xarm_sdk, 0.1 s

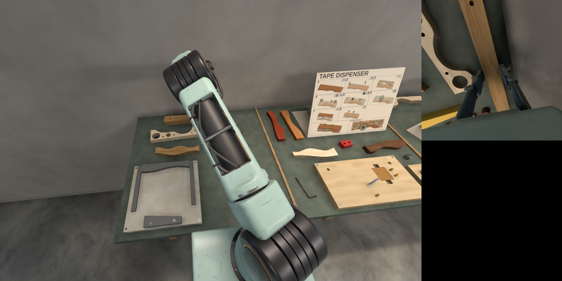R 681 124 33, 10 0 -100, 100 0 10, 43. Base. Camera -5 126 680, 62 -7 -78, -11 -99 0
arm.set_servo_cartesian([680.6, 123.9, 33.1, 174.4, 0.2, 89.7])
arm.set_gripper_position(266)
base.move(0.0, 0.0, 0.0)

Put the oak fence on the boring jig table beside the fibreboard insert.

arm.set_servo_cartesian([680.4, 123.9, 33.2, 174.4, 0.2, 89.7])
arm.set_gripper_position(147)
base.move(-0.1, -0.2, 0.0)
